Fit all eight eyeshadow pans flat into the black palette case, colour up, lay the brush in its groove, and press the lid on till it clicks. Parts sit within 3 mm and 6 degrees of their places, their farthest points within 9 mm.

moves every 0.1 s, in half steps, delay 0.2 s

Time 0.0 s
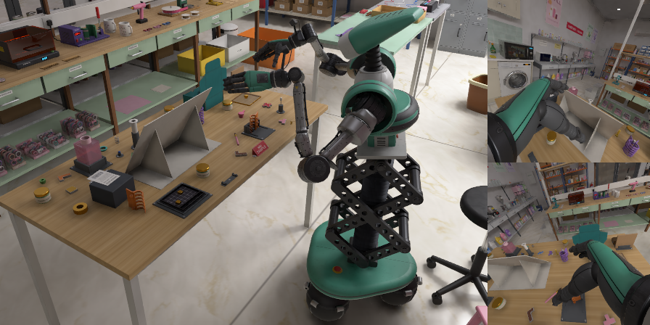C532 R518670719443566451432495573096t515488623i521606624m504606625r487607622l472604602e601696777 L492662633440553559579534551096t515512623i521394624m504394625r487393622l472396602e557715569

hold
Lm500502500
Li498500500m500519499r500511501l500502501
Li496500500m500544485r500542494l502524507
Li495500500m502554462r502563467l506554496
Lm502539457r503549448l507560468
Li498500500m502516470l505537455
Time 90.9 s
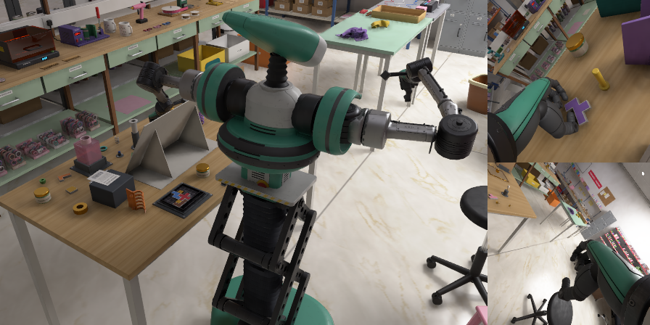C532 R643670628520594527502472596024t516520606i517574608m506543574r490540566l478539560e639649510 L398756717500600501555500416015t517474606i517432607m506457574r490460566l478461560e413656630

L500498500
L498492499t500497500i500502501
Lt501495500i501505500
L500496500
Li500505500
Li500505500
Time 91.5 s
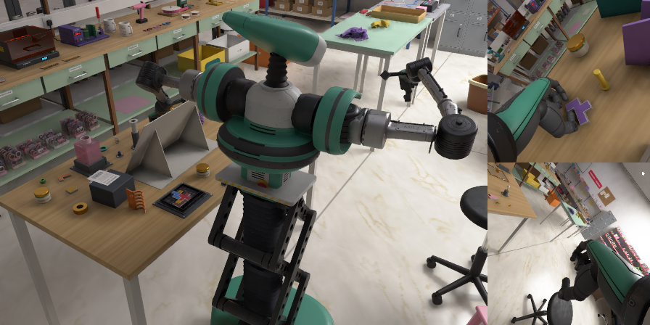C532 R643670628520594527502472596024t516520606i517574608m506543574r490540566l478539560e639649510 L397755717500600500555500416012t517472606i517434608m506457574r490460566l478461560e413655629

Lt500499500i501505500
Lt500498500i501505500
Lt500499500i500501500
Lt500498498i500502498m500500499r500500499l501500499
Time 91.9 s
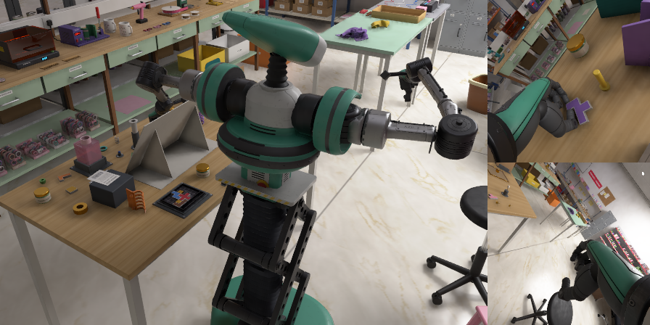C532 R643670628520594527502472596024t516520606i517574608m506543574r490540566l478539560e639649510 L398755717500600500555500416006t518469606i518440608m506457574r490460566l478461560e413655629

Lt501495497i501505496m500500497r500500497l501500497
Lt500493497i501507496
Lm500500497r500500497l501500497
Lt500493497i502509496m500500497r500500497l501500497
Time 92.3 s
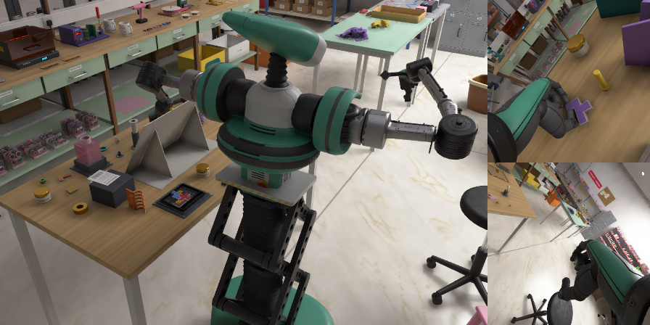C532 R643670628520594527502472596024t516520606i517574608m506543574r490540566l478539560e639649510 L398755717500600500555500416004t518468606i518441608m506456573r490460565l479461559e413655629

Lm500500497r500500497
Lm500500497r500500497l500500498
Lm500500497r500500497l500500498
L500498500
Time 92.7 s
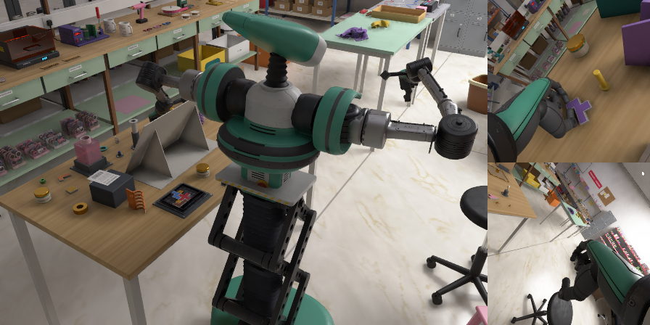C532 R643670628520594527502472596024t516520606i517574608m506543574r490540566l478539560e639649510 L398755717500600500555500416004t518467606i519441608m506456569r490460561l479461555e413655629

L500488500m500500497r500499498l500499498
L500472500
L500450500
L502430501500502500500m500499498r499499499l500499499
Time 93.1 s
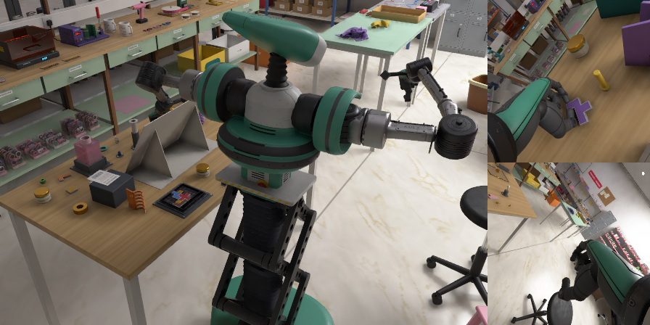C532 R643670628520594527502472596024t516520606i517574608m506543574r490540566l478539560e639649510 L398754717500600500555500416004t518467606i519441608m506456566r491460558l479461553e412655629

L514420504499506502500e480484463
L530416508501512503500
L556416515501520503500r500499499l500499499
L581414520502528504500
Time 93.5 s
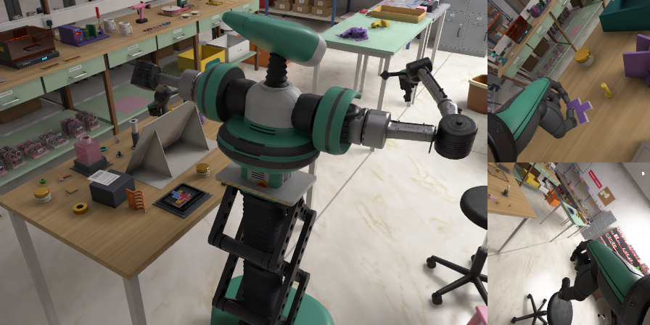C532 R643670628520594527502472596024t516520606i517574608m506543574r490540566l478539560e639649510 L399741718500600500553500416004t518467606i519441608m507455563r490459557l478459551e409651622

L602416523504536505500
L613416521505540508500
L622416518505542508500
L622416514506542506500
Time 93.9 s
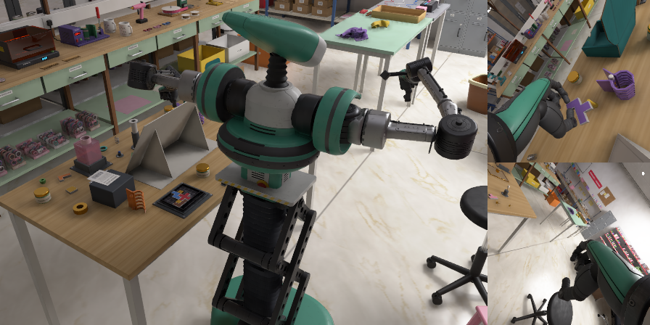C532 R643670628520594527502472596024t516520606i517574608m506543574r490540566l478539560e639650510 L414723722496600503536504407004t518467606i519441608m507455563r490458556l478458551e407649618

L620416508507542504500
L621418504507542504500
L619432499507542504500
L621450492506540501500
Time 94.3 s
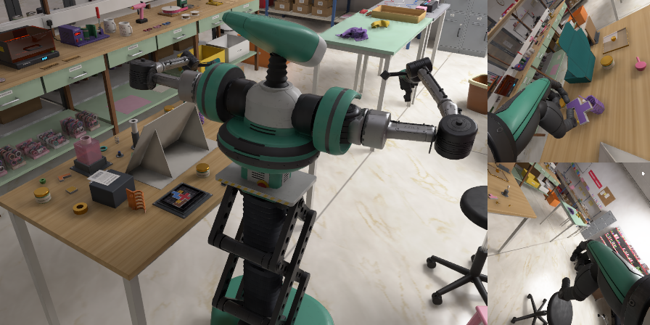C532 R643670628520594527502472596024t516520606i517574608m506543574r490540566l478539560e639650510 L440705725493599509506510401004t518467606i519441608m507455563r490458556l478458551e408648620

L619472487506540501500
L620490482508542502500
L618500477509542501500
L615500470509542501500
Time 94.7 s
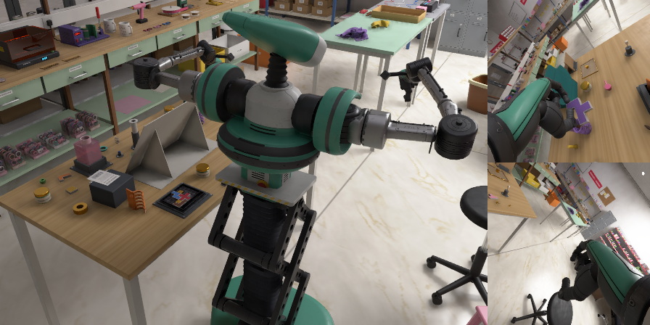C532 R643670628520594527502472596024t516520606i517574608m506543574r490540566l478539560e639650510 L465694724494598516476514404004t518467606i519441608m507455563r490458556l478458551e410649625

L614500465509542501500
L613500462508542498500
L611500458508542498500
L607500452508540498500
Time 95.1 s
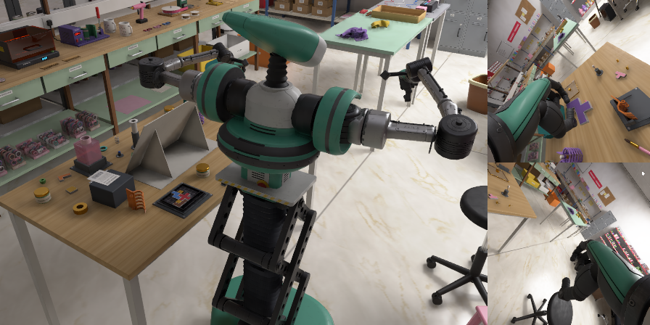C532 R643670628520594527502472596024t516520606i517574608m506543574r490540566l478539560e639650510 L491693718498597524447519417004t518467606i519441608m507455563r490458556l478458551e414651631

L604500450509540496500
L598500449508538495500e524506530
L579500456506532497500e524502526
L558498465505524499500e517498519
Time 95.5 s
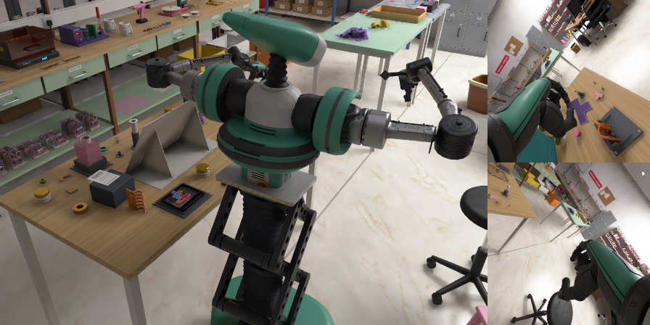C532 R643670628520594527502472596024t516520606i517574608m506543574r490540566l478539560e639650510 L514694709507595530426525438004t518467606i519441608m507455563r490458556l478458551e419654638

L534504478501516498500e510502511
L516506489501508498500
L505506496
hold
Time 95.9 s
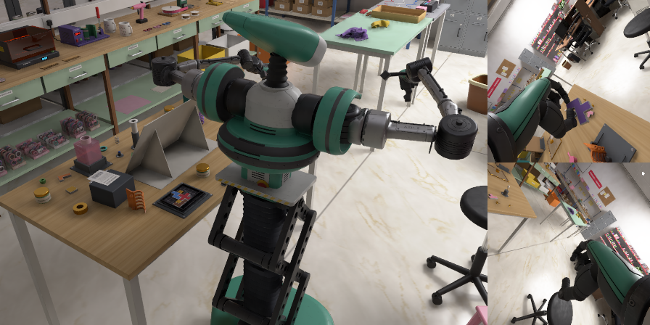C532 R643670628520594527502472596024t516520606i517574608m506543574r490540566l478539560e639650510 L528694702514594531416528454004t518467606i519441608m507455563r490458556l478458551e423654642

hold
hold
B498499499
B493495498
B486490497
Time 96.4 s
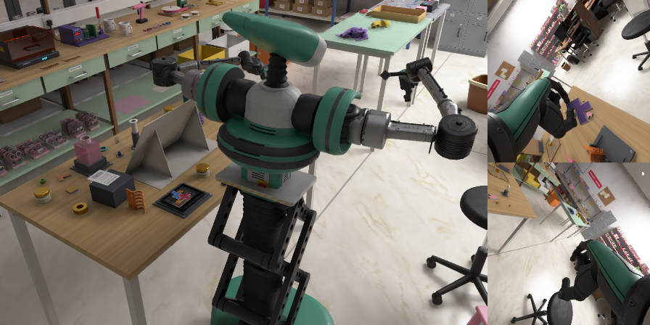C532 R643670628520594527502472596024t516520606i517574608m506543574r490540566l478539560e639650510 L528695701515594531415528455004t518467606i519441608m507455563r490458556l478458551e423654642

B478485495
B470481493
B464477491
B459474490
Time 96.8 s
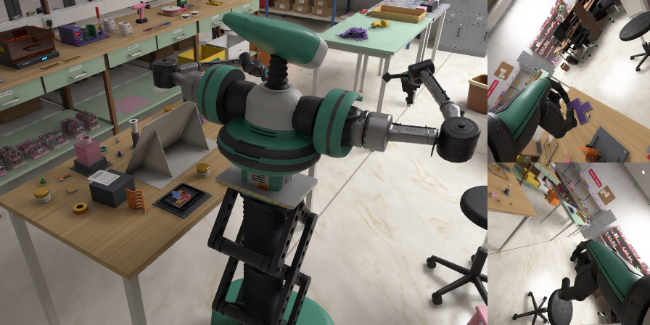C532 R644670622520594526503473596024t516520606i517574608m506543574r490540566l478539560e639650502 L530695696515594530415528456004t518467606i519441608m507455563r490458556l478458551e424654637

B456471489
B454470489
B454470489
B455471489
